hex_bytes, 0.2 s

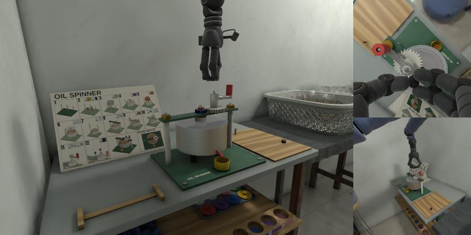R 129 60 742, 1 100 0, -40 1 -92, 5, tips 0 -15 157, 15 12 160, -15 11 160. Base. Camera 353, -1 25 97, 100 4 0

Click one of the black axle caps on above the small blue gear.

6D88F6972800800800FFF800800800800800800800800800800800800
